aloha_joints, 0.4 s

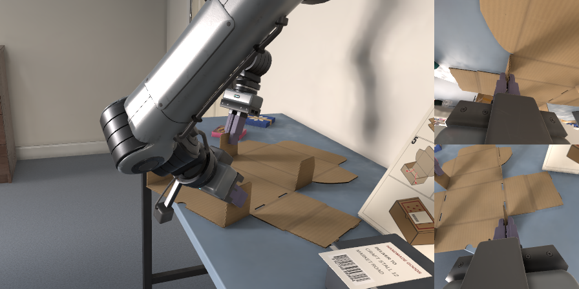R joints -12 18 -94 62 71 -19 49, 132 -120 53, 77 3 -64, 4 -100 0, 7. L joints 39 -1 -65 18 -64 -30 97, 360 111 52, -35 -2 -94, 4 -100 1, 7. Torso joints 701. Base. Camera -364 -551 382, 67 66 -33, 71 -70 5
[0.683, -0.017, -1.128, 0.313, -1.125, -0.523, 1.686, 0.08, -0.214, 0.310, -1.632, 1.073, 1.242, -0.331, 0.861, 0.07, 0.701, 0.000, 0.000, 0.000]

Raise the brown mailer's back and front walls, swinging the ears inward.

[0.640, 0.087, -1.175, 0.560, -1.136, -0.553, 1.822, 0.00, -0.184, 0.376, -1.629, 1.223, 1.176, -0.440, 0.809, 0.00, 0.700, 0.000, 0.000, 0.000]
